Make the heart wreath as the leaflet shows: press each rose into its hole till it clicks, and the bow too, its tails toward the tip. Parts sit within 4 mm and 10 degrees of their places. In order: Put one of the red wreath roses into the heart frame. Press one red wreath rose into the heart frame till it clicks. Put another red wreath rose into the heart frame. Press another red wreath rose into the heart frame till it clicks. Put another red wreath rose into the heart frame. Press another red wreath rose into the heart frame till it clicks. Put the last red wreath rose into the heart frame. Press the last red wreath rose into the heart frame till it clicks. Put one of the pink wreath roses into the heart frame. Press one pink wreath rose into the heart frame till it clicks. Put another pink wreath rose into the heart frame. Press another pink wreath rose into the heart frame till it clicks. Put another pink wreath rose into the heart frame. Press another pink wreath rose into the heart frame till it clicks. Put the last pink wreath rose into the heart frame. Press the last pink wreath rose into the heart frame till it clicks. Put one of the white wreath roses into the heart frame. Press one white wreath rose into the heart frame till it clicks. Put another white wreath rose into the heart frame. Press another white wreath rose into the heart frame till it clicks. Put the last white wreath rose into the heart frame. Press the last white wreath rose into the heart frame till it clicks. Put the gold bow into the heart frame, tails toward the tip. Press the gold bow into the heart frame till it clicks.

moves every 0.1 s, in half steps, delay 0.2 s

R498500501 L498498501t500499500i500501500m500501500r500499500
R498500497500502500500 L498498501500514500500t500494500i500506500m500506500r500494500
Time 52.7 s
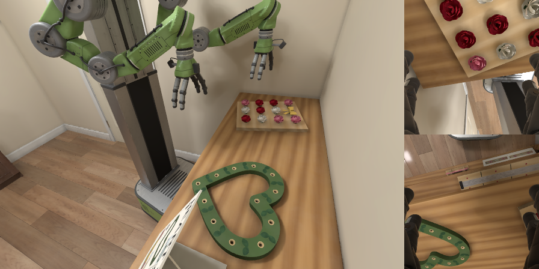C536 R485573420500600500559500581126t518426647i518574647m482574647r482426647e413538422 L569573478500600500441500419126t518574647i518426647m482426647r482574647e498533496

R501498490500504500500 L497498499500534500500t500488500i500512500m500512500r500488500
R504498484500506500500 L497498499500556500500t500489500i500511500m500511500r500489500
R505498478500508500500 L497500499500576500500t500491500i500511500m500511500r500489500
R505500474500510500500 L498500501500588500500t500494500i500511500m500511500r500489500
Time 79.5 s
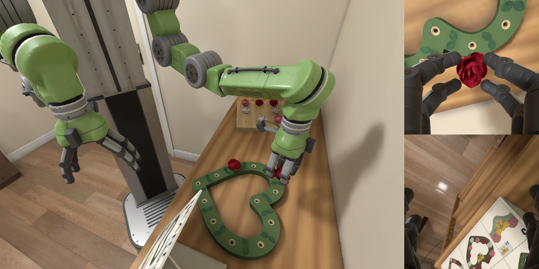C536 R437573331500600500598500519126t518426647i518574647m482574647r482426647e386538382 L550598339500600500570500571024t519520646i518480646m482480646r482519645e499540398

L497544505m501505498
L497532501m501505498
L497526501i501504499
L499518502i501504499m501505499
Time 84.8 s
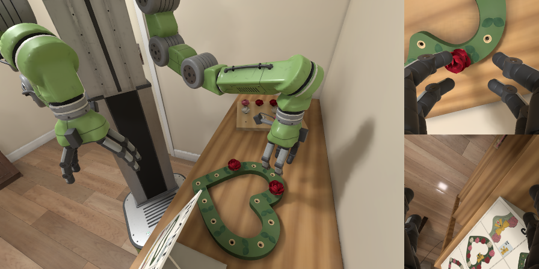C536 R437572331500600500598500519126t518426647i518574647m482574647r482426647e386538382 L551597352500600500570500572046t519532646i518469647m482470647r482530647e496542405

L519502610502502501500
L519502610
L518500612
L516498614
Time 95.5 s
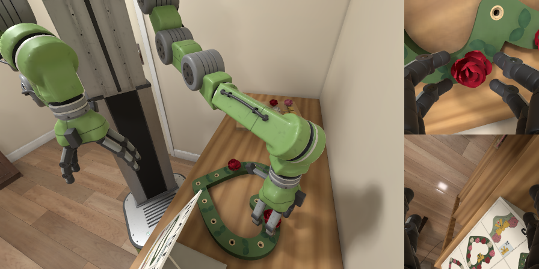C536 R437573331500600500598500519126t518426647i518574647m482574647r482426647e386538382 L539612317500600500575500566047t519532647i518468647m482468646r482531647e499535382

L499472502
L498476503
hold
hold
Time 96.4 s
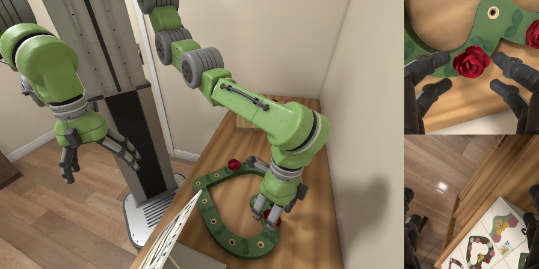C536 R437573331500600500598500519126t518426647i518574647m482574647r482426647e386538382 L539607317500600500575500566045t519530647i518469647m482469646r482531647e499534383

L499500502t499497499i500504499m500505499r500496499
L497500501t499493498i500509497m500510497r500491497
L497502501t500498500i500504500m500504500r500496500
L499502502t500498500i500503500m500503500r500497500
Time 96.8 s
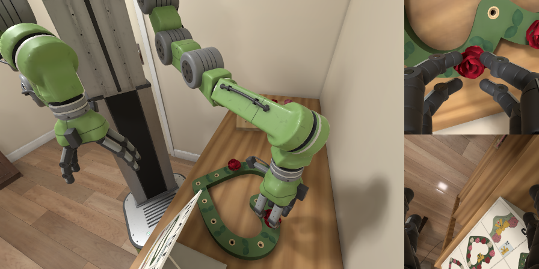C536 R437573331500600500598500519126t518426647i518574647m482574647r482426647e386538382 L539608317500600500575500566018t518516646i518482646m482482646r482517646e499534382

L499506502t500501501i500498501m500499501r500502501
L499516502t500499500i500501500m500502500r500499500
L498526503t500495499i500506499m500507498r500493498
L498534503t500494498i500506499
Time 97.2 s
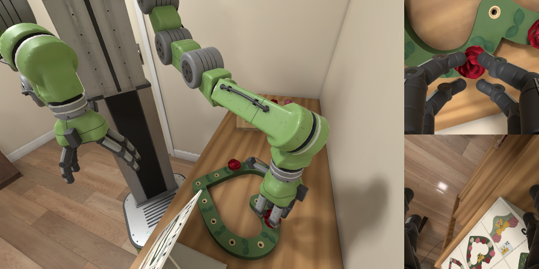C536 R437572331500600500598500519126t518426647i518574647m482574647r482426647e386538382 L538608317500600500575500566012t518514646i518486645m482486646r482515646e499534382

L498534503
hold
hold
L499510504t500495498m500506498
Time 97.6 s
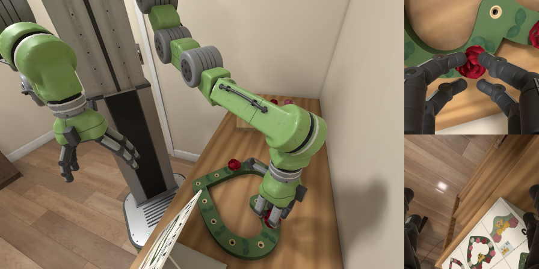C536 R436572332501600500598500519126t518426647i518574647m482574647r482426647e386538382 L538608317501600499575500566012t519514646i518486645m482487646r482514646e499534381

L500482507t500500499i500500501m500500499r500499499
L506448520t500512501i500488501m500488501r500511501
L511422541t500521502i500479502m500478502r500521502
L519442577500502500500t500517501i500482501m500481501r500518501
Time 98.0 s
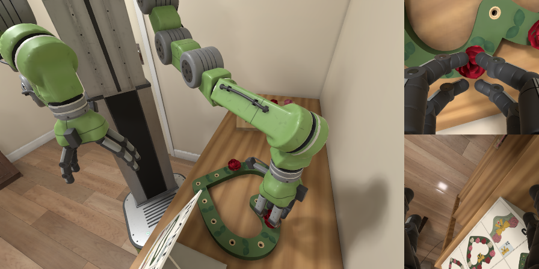C536 R437573330500600500598500518126t518426647i518574647m482574647r482426647e386538382 L538607317500600501575500566006t519511645i518489645m482490645r482511645e499534382

Re501498498 L527476601r500511500e495526566
L533496610m500495500
L536502610
L537504608
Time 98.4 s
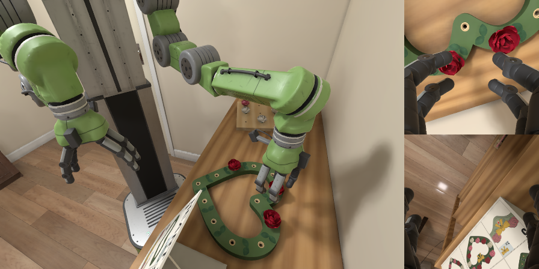C536 R437572331500600500598500519126t518426647i518574647m482574647r482426647e386537382 L543596334500600500576500565047t519532647i518468647m482469646r482531646e497537398

L534502608
L533500610
L533498610
L533498610500502500500
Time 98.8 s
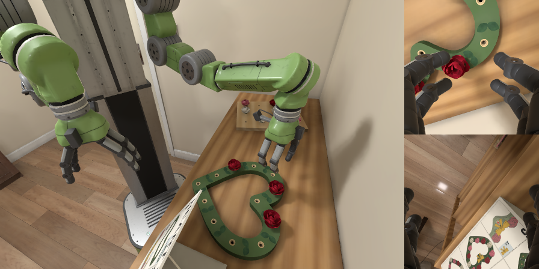C536 R437573331500600500598500519126t518426647i518574647m482574647r482426647e386537382 L550597354500600500576500565049t519532647i518468647m482468647r482532646e495540408

L534500608
L534502606
L534500606
L533500607
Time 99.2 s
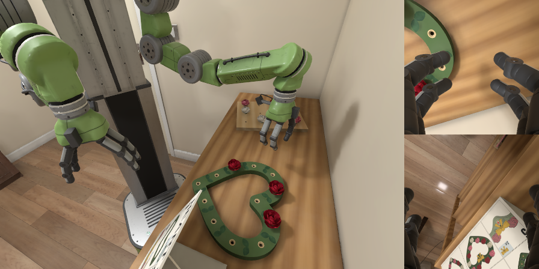C536 R437572331500600500598500519126t518426647i518574647m482574647r482426647e386537382 L558597378500600499577501564049t519532647i518468647m482468647r482532646e493543419

L533500607
L533500607
L533500607
L534498606
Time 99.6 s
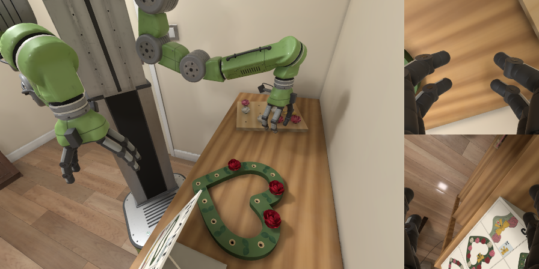C536 R437573331500600500598500519126t518426647i518574647m482574647r482426647e386537382 L566597405499600499577501564049t519532647i518468647m482468647r482532646e493544428

L534498606
L533500607503502499500
L533498607
L533498607
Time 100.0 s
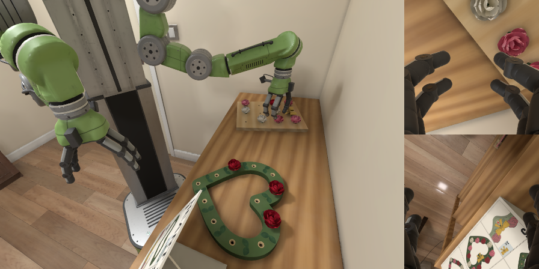C536 R437573331500600500598500519126t518426647i518574647m482574647r482426647e386537382 L573597425499600499577501564049t519532647i518468647m482468647r482532646e497545432

L534498606
L534498606
L534498606
L533498603
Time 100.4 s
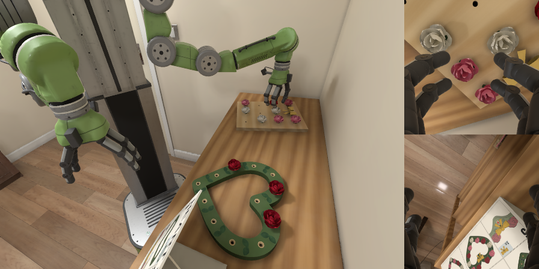C536 R437573331500600500598500519126t518426647i518574647m482574647r482426647e386537382 L580597449499600499577501564049t519532647i518468647m482468647r482532646e505544439

L530498596
L523498575
L515498553
L509496527501502498500
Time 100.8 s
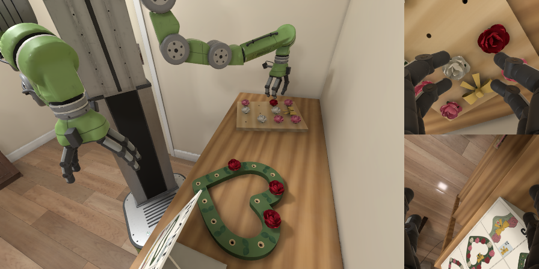C536 R437573331500600500598500518126t518426647i518574647m482574647r482426647e386537382 L587597471499600499577501564049t519532647i518468647m482468647r482532646e514540449

L502496508
L498498499501500498500
hold
L498500499
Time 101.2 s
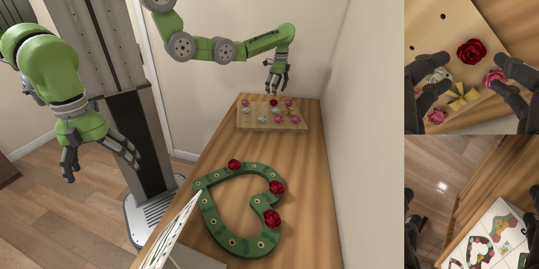C536 R437573331500600500598500518126t518426647i518574647m482574647r482426647e386537382 L590597479499600500578501563049t519532647i518468647m482468647r482532646e517539453

L498516499
L498534499
L498548499
L498556499
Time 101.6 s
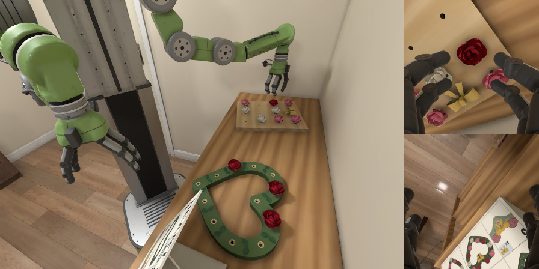C536 R437573331500600500598500519126t518426647i518574647m482574647r482426647e386537382 L589599478499600500578500563049t519532647i518468647m482468647r482532646e517540452

L498548499
L498534499
L497518501
hold
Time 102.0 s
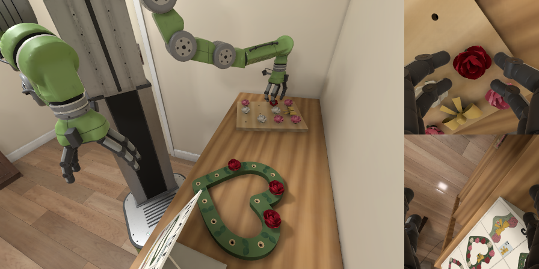C536 R437573331500600500598500519126t518426647i518574647m482574647r482426647e386537382 L590611478499600500578501563049t519532647i518468647m482468647r482532646e518543452

L497498501
hold
Lt500497500i500503500m500503500r500498500
Lt500491500i500508500m500508500r500492500
Lt500494500i500505500m500505500r500495500
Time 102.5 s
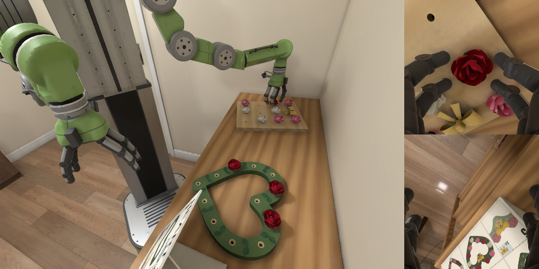C536 R437573331500600500598500519126t518426647i518574647m482574647r482426647e386537382 L590613478500600500577500563049t519532647i518468647m482468647r482532646e517544452

Lt500495499i500507499m500507499r500493499
Lt500492498i500512497m500512497r500489497
Lt500495498i500508498m500507498r500493498
L497494501t500495498i500507498m500506498r500493498
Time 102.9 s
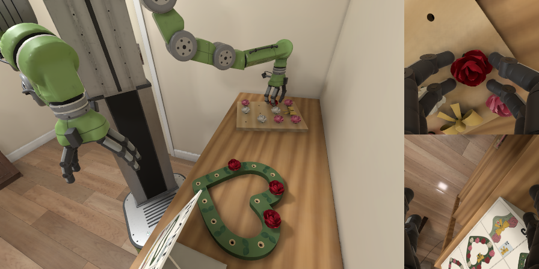C536 R437573331500600500598500519126t518426647i518574647m482574647r482426647e386537382 L590613478500600500578500563037t519526647i518473647m482474646r482526646e517544452

L497474501t500495498i500508498m500506498
L497450498
L495426490t500495499m500506499r500494499
L489418476500504500500m500507499r500493499e493484488
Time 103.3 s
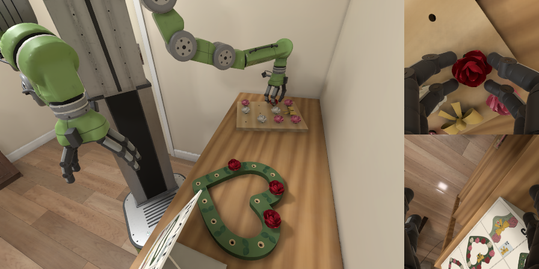C536 R437573331500600500598500519126t518426647i518574647m482574647r482426647e386537382 L590611478500600500578500563033t519524646i518476646m482476646r482524645e517543452

L478444445500508500500t500494499i500508498m500508499r500492499e479500474
L469480413499510502500t500493498i500510497m500509497r500491497e466514461
L463496397499512502500i500510497m500509497r500491497
L461498395499514502500m500509497
